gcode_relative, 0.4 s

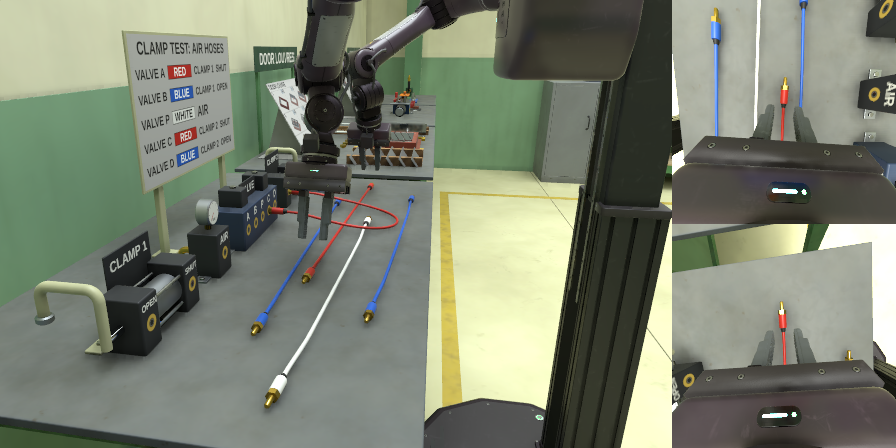R 410 -388 76, -1 -34 -94, -100 4 0, 28. L 440 181 76, 2 35 -94, 100 -6 0, 28. Base. Camera 241 1004 382, 18 -93 -32, -98 -19 0

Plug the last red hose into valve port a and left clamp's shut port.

T1 G91 G1 X0.0 Y-7.3 Z-11.9 A0.0 B0.0 C-0.2 S27.6
T2 G91 G1 X-0.1 Y7.0 Z-12.1
